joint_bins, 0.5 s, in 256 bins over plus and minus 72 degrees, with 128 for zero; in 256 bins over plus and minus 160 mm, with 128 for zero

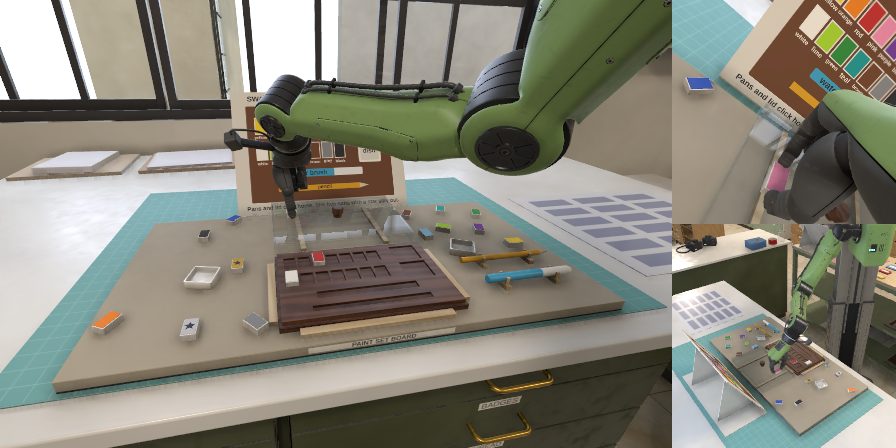R joints 14 34 75 -72 54, 502 -512 85, -7 -6 -100, 51 -86 2, 14, tips 15 27 124, 16 67 125, 6 45 63, -10 43 56. Torso joints 885. Camera 213 6 337, 32 -84 -44, -93 -36 1

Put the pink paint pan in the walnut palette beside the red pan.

101 129 165 108 137 0 128 128 128 128 128 128 128 128 128 128 128 128 128
